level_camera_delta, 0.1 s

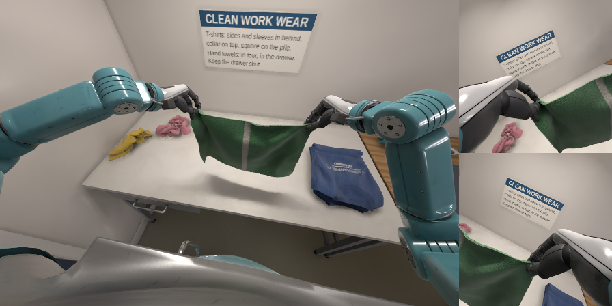R 242 299 364, -29 91 30, 18 -26 95, 0, tips 15 38 125, 21 50 125, 3 49 127. L -112 300 416, 38 91 18, -18 26 -95, 0, tips 16 -58 118, 22 -68 124, 5 -37 120. Base. Head 10 50. Camera 1536, 0 77 64, 100 0 0

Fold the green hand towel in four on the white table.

R500500500t505538480i497474486m502485491 L500500500t504482488i499519494m500501499
